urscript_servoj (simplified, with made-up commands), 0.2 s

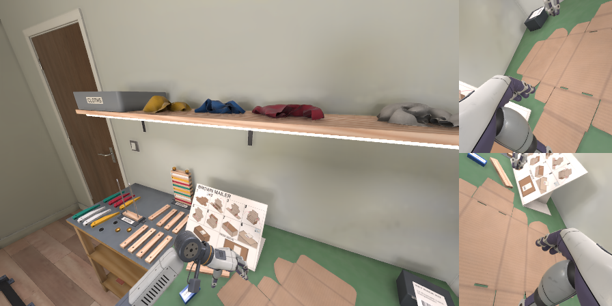R joints 24 63 -47 118 69 -41 -14, 450 -191 138, 8 12 -99, 57 81 14, 96, tips 15 -12 123, 21 106 124, 4 106 125, -13 107 122, -28 104 102. L joints 2 30 -5 118 58 -75 -34, 450 190 138, 8 -11 -99, -57 81 -14, 96, tips 15 12 123, 21 -106 124, 4 -106 125, -13 -107 122, -28 -104 102. Torso joints 773. Base. Head 26 21. Camera 134 39 754, 84 40 -35, 43 -90 0
right: servoj([0.4249, 1.0943, -0.8253, 2.0516, 1.2074, -0.7165, -0.2526])
right: rq_move(0)
right: set_thumb([0.015, -0.012, 0.123])
right: set_index([0.021, 0.106, 0.124])
right: set_middle([0.004, 0.106, 0.125])
right: set_ring([-0.013, 0.107, 0.122])
right: set_little([-0.028, 0.104, 0.102])
left: servoj([0.0284, 0.5289, -0.0917, 2.0529, 1.0181, -1.3102, -0.5859])
left: rq_move(0)
left: set_thumb([0.015, 0.012, 0.123])
left: set_index([0.021, -0.106, 0.124])
left: set_middle([0.004, -0.106, 0.125])
left: set_ring([-0.013, -0.107, 0.122])
left: set_little([-0.028, -0.104, 0.102])
set_torso([0.773])
set_base([0.000, 0.000, 0.0000])
set_head([0.4469, 0.3630])

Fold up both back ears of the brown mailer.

right: servoj([0.4262, 1.0909, -0.8257, 2.0518, 1.2024, -0.7191, -0.2485])
left: servoj([0.0289, 0.5300, -0.0904, 2.0493, 1.0213, -1.3101, -0.5888])
set_base([0.001, -0.011, 0.0253])
